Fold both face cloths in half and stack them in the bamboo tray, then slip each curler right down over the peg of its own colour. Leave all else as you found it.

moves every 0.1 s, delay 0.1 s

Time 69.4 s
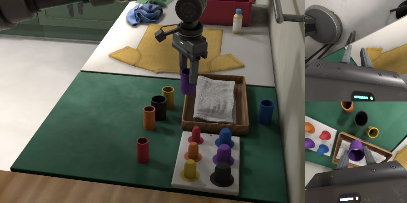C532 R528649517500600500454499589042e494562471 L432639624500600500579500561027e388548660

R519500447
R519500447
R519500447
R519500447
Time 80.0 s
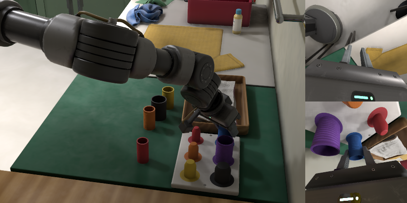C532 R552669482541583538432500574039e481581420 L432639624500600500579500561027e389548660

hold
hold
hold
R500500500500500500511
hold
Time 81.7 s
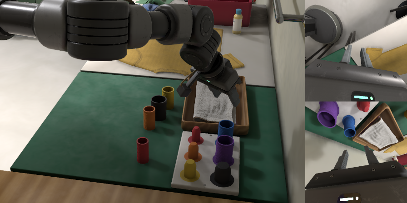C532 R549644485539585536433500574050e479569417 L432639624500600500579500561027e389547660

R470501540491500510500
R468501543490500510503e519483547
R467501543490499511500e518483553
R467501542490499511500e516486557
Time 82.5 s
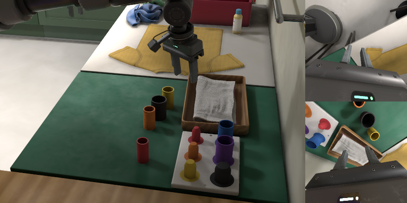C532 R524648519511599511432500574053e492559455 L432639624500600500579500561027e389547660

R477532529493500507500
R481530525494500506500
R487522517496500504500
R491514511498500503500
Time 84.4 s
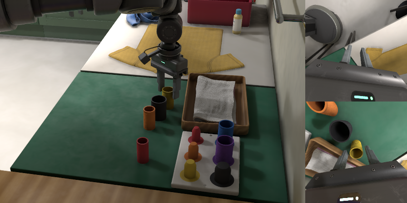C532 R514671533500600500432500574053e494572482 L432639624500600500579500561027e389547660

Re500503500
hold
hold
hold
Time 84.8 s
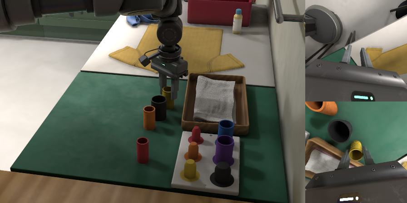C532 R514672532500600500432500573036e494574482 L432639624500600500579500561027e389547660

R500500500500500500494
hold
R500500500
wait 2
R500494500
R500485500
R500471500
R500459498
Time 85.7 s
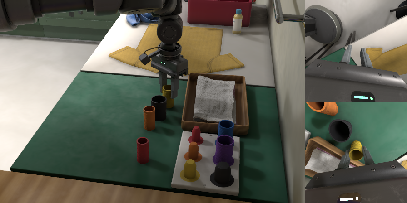C532 R514669533500600500432500573036e494572481 L432639624500600500579500561027e389547660

R500453491
R502454481
R504466466499501500500e497475467
R506480454e497483458
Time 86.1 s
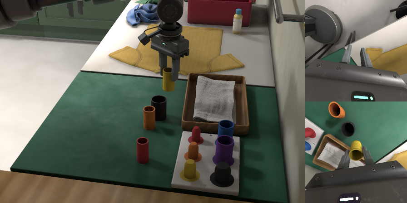C532 R514652529500600500432500573036e494561475 L432639624500600500579500561027e389547660

R507491446e497492452
R507497444e495497449
R507500443
R507500443
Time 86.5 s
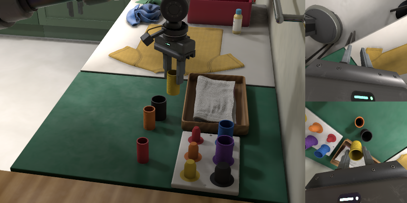C532 R517646509500600500432500574036e492557457 L432639624500600500579500561027e389547660

R508499444
R508500443
R507500443e485502458
R507500443e484503460
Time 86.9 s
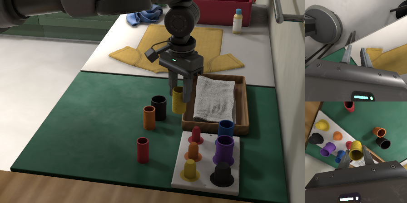C532 R520646485500600500432500574036e487558437 L432639624500600500579500561027e388547660

R507502444e484504464
R507506445e484507467
R507514451e487512473
R505520459e490514479
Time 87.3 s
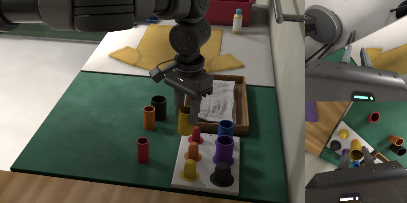C532 R522647462500600500432500574036e481560422 L432639624500600500579500561027e389547660

R504519472e493510486
R502514484e496507492
R501507494e499502498
Re499500499
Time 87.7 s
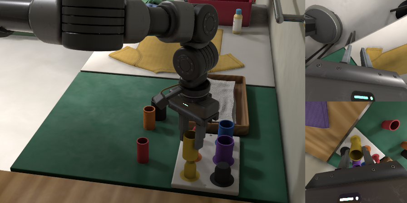C532 R524655449500600500432500574036e478565416 L432639624500600500579500561027e389547660

R500499500500500499500
hold
hold
hold
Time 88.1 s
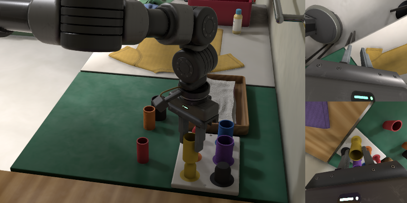C532 R524655449501600500432501574036e477565415 L432639624500600500579500561027e389547660

hold
R501504501
R501510501
R500517500
R500521500
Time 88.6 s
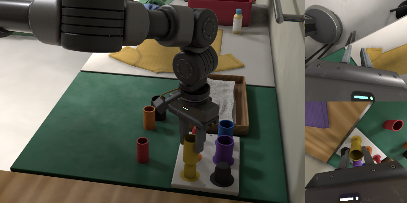C532 R524657449501600500432501574036e478566416 L432639624500600500579500561027e389547660

R500523500e504516503
R500521500
R500516500
R500511500
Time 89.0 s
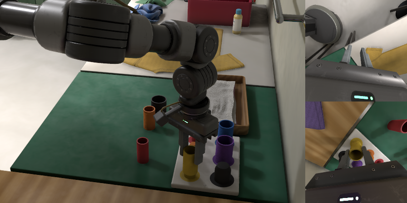C532 R524666449500600499432501574036e479571417 L432639624500600500579500561027e389547660

hold
hold
hold
R499500500500500500511
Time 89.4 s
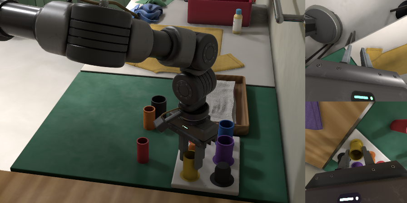C532 R524669449501600500432501574036e479572417 L432639624500600500579500561027e389547660

hold
R500499500
R500498500
R500493500
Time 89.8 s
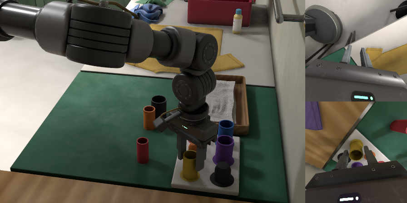C532 R524668449501600500432501574047e479572417 L432639624500600500579500561027e389547660

R500485500
R500470501
R498458502
R491454506
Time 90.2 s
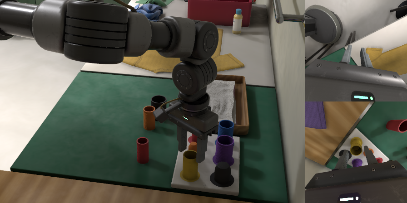C532 R524660449501600500432501574047e478570416 L432639624500600500579500561027e389547660

R480460512
R468474521500500501500e492488492
R458489526e495490497
R454507528e498495499
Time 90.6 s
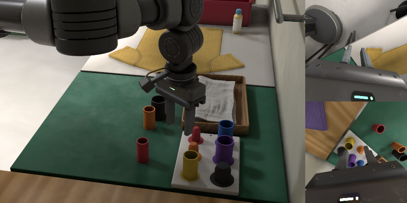C532 R515646455501600500433501574047e475564413 L432639624500600500579500561027e389547660

R456522528e503501504
R464534523e507512506
R473538517
R482532511
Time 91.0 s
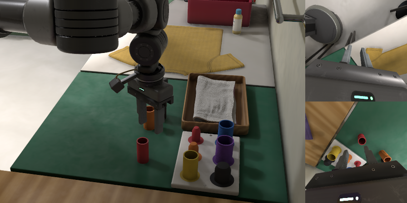C532 R499655465501600499433501574047e476564413 L432639624500600500579500561027e389547660

R489521507
R495509503
hold
hold
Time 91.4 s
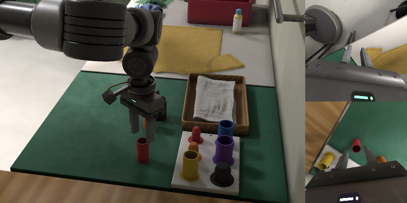C532 R495663468500600500433500574047e478569416 L432639624500600500579500561027e389547660

R500500500
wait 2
R500504501
R500508500
R500515500
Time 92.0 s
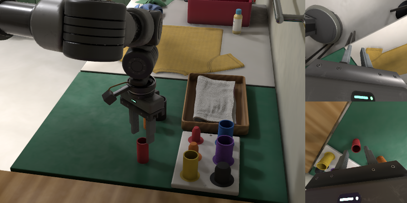C532 R495663468500600500433500574047e478569416 L432639624500600500579500561027e389547660

R500519500
R500518500
R500512500500500500478
R499506501
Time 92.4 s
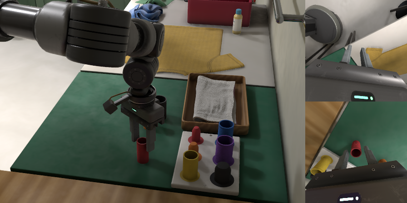C532 R495670468500600500433500574047e479572417 L432639624500600500579500561027e389547660

R499503501
R500501500
hold
hold
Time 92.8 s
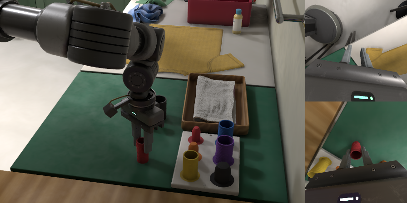C532 R495672468500600500432500574030e480573418 L432639624500600500579500561027e389547660

hold
R500500500500500500495
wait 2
R503496501
R508490504
R516480508
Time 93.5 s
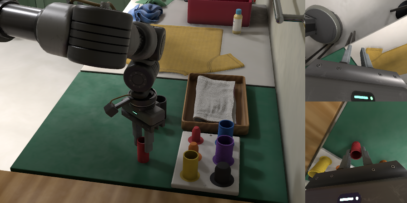C532 R496671468500600500432500574030e480573418 L432639624500600500579500561027e389547660

R523472511
R531468514
R537469518
R543478521500499500500
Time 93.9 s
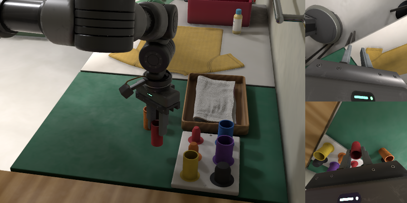C532 R506660473500600500432500574030e482568422 L432639624500600500579500561027e389547660

R546486522
R544494521
R540498519e513496537
R528502513
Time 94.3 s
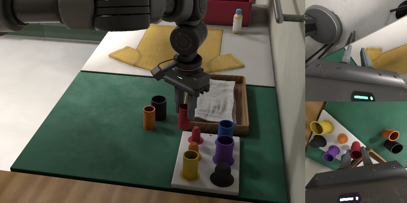C532 R525654482499600500432499573030e488564435 L432639624500600500579500561027e389547660

R517504507
R507503502
hold
R500500500
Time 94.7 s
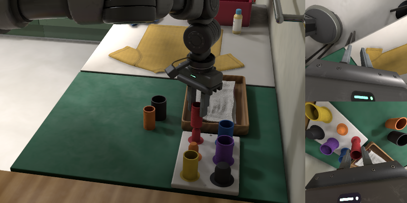C532 R531655484500600500432500573030e491564444 L432639624500600500579500561027e389547660

hold
hold
R500505500
R500510500
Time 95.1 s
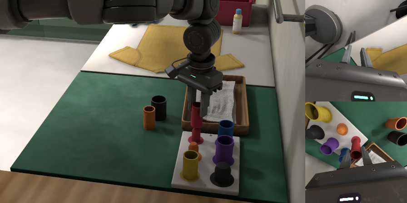C532 R531656484500600500432500573030e491565444 L432639624500600500579500561027e389547660

R500516499
R500520500
R500522500
R500521500
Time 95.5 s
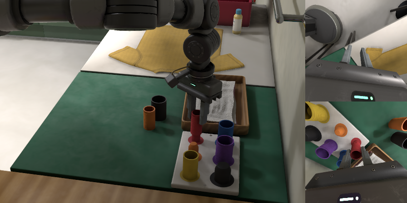C532 R531663484500600500432500573030e491568445 L432639624500600500579500561027e389547660

R500516500
R500510500
R500504500
hold
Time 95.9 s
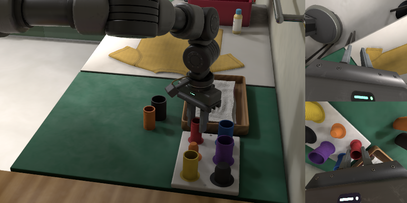C532 R531668484500600500432500573030e492572446 L432639624500600500579500561027e389547660

hold
hold
R500501499500500500512
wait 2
R500499499
R500495499
R500488500
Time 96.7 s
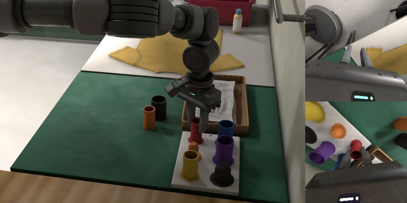C532 R531668484500600500432500573030e492572446 L432639624500600500579500561027e389547660

R500476500
R498465501500500500507e496477495
R494458504
R486459508500500500503
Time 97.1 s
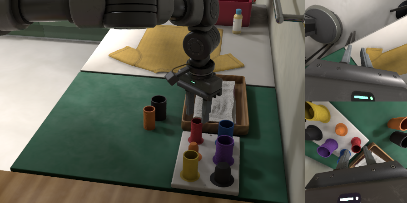C532 R531657484500600500432500573042e491567444 L432639624500600500579500561027e389547660

R476468515
R466480521500501501503
R460493525e499489505
R458504527e500489509
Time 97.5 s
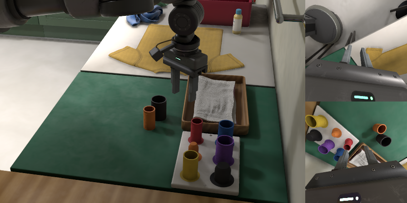C532 R520646491500600500432500574048e489560442 L432639624500600500579500561027e389547660

R460517525e503499512
R464528522
R472534517
R479533513
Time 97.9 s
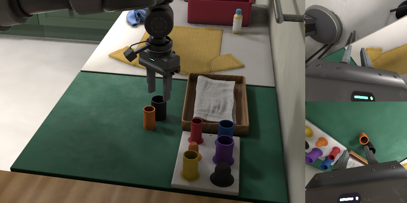C532 R505654501500600500432500574048e490559447 L432639624500600500579500561027e389547660

R486524509
R491515506
R495506503
R498502501
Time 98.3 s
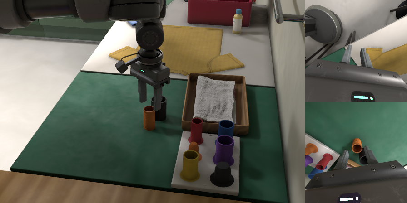C532 R499663505499600500432500574048e493566451 L432639624500600500579500561027e389547660

hold
hold
hold
R500504500
R500508500
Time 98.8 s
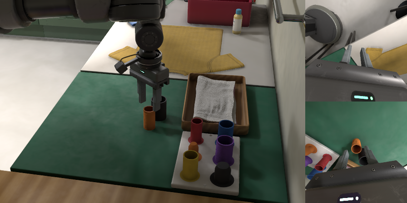C532 R499663505499600500432499574048e493566451 L432639624500600500579500561027e389547660

R500515500500500499500
R500519501
R500517501
R500511501500500500481
